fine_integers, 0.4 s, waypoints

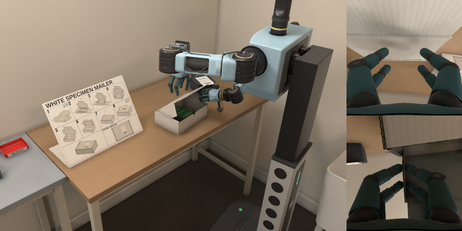R 436 -62 122, 94 -5 -35, 9 99 11, 0, tips 19 -9 129, 19 7 128, -19 8 129, -19 -8 128. L 482 71 193, 4 1 -100, 1 100 1, 55, tips 19 36 131, 19 -35 131, -19 -35 131, -19 36 131. Base. Camera -428 1284 991, 52 -67 -53, -78 -62 1
43554,-6173,12163,1617,19183,381,21,1860,-918,12876,1857,723,12809,-1857,818,12884,-1857,-828,12835,48195,7065,19344,218,31031,91,5482,1857,3560,13114,1857,-3542,13135,-1857,-3535,13074,-1857,3564,13088,0,0,0

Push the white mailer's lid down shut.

40433,-6834,13209,-282,19187,-148,830,1860,-1318,12876,1857,1182,12786,-1857,1310,12854,-1857,-1228,12835,47616,6433,17451,214,31007,36,5526,1857,3582,13115,1857,-3578,13137,-1857,-3571,13076,-1857,3564,13090,3,2,4
